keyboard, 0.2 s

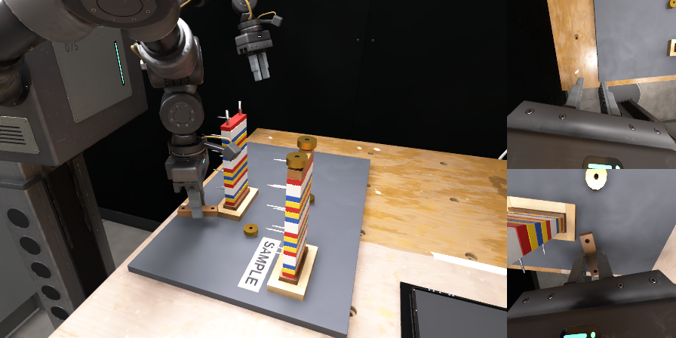R -114 381 539, 5 100 0, -2 0 -100, 19. L 23 217 993, 23 95 -18, -62 0 -79, 29. Base. Camera 436, 0 48 88, 100 1 0

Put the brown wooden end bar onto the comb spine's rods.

R> a15 r38 w7 q8 x10
